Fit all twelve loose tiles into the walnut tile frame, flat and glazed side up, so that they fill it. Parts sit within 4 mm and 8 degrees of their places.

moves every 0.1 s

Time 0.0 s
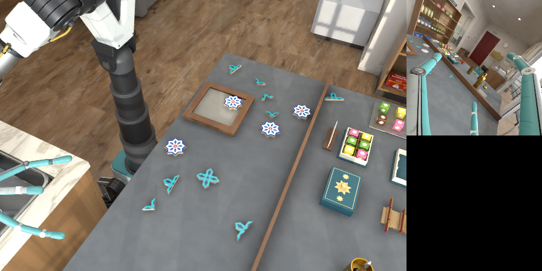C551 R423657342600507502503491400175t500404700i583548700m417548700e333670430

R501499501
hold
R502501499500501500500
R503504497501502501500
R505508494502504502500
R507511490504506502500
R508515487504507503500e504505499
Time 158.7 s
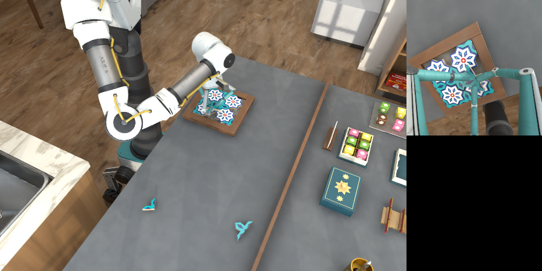C551 R511735472508600500401508489018t500484667i509506667m484510668e445676409

R497513488500507509500
R499512495
R499508499
R499505501
R499502501
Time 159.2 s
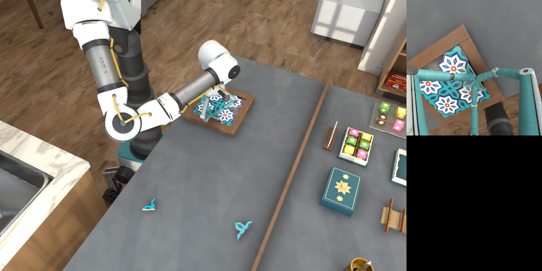C551 R510739468500600500400500496018t500484667i509506667m484510668e444677409

hold
hold
hold
R499501501
R499502501500501499500
R499504501
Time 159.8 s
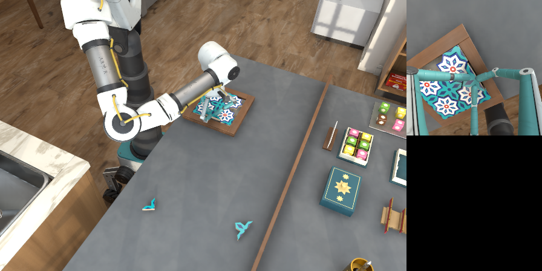C551 R510740468500600500400500496018t500484667i509506667m484510668e444677409

R500505501
R500506501
R500506501
hold
hold
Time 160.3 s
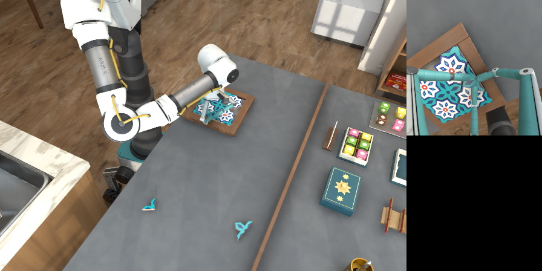C551 R510743468501600500400501496018t500484667i509506667m484510668e443678409

hold
hold
Rt500502499i499499499
R499497501t500501500m501499500
R499494501t500499500i501500500m499500500
R500491501i501501500m499501500
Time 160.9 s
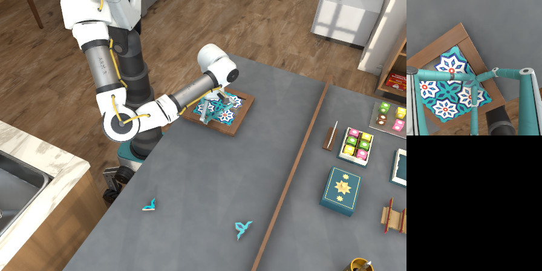C551 R510742468501600500400501496018t500484667i509506666m484510668e443678409

R500488501t500498500i502502500m498501500
R499485501t500493501i510506501m495503500
R498483497500499496500t500493501i511506501m494503500
R496483492499499493500m497502500
R494484480499498493500t500498500
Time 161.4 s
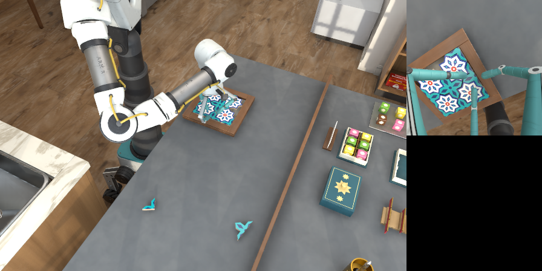C551 R509736466505600499400505496036t500476668i521512668m478513668e442676407

R492486468498498496500
R488489452498496499500
R483491438498495501500
R474492426499495502500
R466493418499494502500
